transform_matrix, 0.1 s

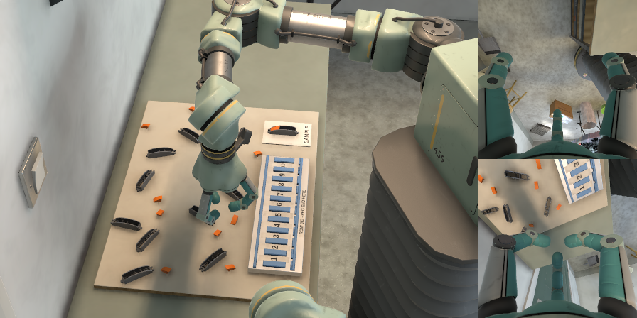R 473 -153 1033, -1 0 -100, -20 98 0, 26, tips 0 -21 133, 18 11 132, -18 11 132. L 522 293 1105, 0 0 -100, 0 -100 0, 142, tips 0 82 147, 71 -41 147, -71 -41 147. Base. Camera 722 750 2113, -21 -67 -71, -95 31 -1
right matrix: -0.980 -0.201 -0.005 0.473 -0.201 0.980 -0.001 -0.153 0.005 0.000 -1.000 1.033; gripper: 0.026; thumb: 0.000 -0.021 0.133; index: 0.018 0.011 0.132; middle: -0.018 0.011 0.132
left matrix: 1.000 0.000 -0.002 0.522 0.000 -1.000 -0.001 0.293 -0.002 0.001 -1.000 1.105; gripper: 0.142; thumb: 0.000 0.082 0.147; index: 0.071 -0.041 0.147; middle: -0.071 -0.041 0.147
base: 0.000 0.000 0.000

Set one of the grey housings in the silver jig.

right matrix: -0.798 -0.603 -0.002 0.478 -0.603 0.798 0.004 -0.161 -0.001 0.005 -1.000 1.033; gripper: 0.025; thumb: 0.000 -0.020 0.133; index: 0.019 0.010 0.133; middle: -0.018 0.011 0.133
